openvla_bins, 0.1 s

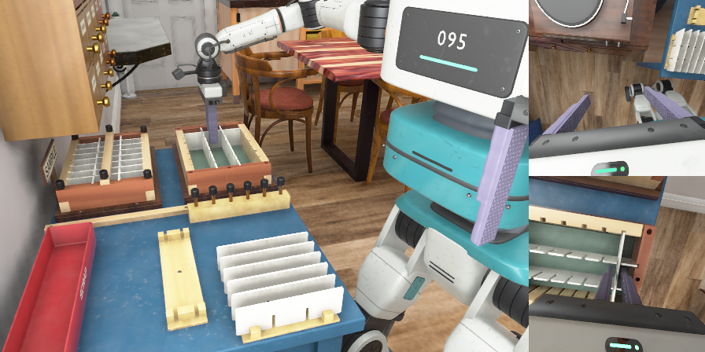R -151 -113 1222, 0 88 47, -28 -45 85, 18. L 246 81 348, 0 88 47, -49 -41 77, 128. Base. Camera 1263, 0 -88 -47

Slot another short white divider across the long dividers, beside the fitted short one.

128 127 127 128 128 128 36 128 128 128 128 128 128 255 128 128 128
